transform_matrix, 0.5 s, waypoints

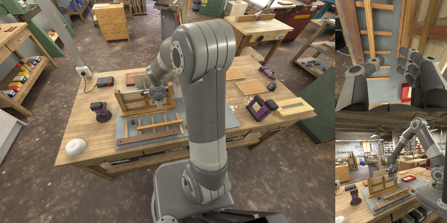R 568 99 193, 10 0 -99, 99 1 10, 36, tips 0 -30 176, 30 28 178, 0 28 178, -30 28 179. Base. Head -11 53. Camera 13 143 847, 59 -11 -80, -19 -98 0
matrix: -0.014 0.995 0.103 0.568 1.000 0.014 0.003 0.099 0.001 0.103 -0.995 0.193; gripper: 0.036; thumb: 0.000 -0.030 0.176; index: 0.030 0.028 0.178; middle: 0.000 0.028 0.178; ring: -0.030 0.028 0.179
base: 0.000 0.000 0.000
head: -0.190 0.930

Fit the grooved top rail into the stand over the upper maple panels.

matrix: -0.015 0.996 0.092 0.490 1.000 0.014 0.005 0.106 0.004 0.092 -0.996 0.087; gripper: 0.035; thumb: 0.000 -0.031 0.176; index: 0.030 0.029 0.178; middle: 0.000 0.029 0.178; ring: -0.030 0.028 0.178
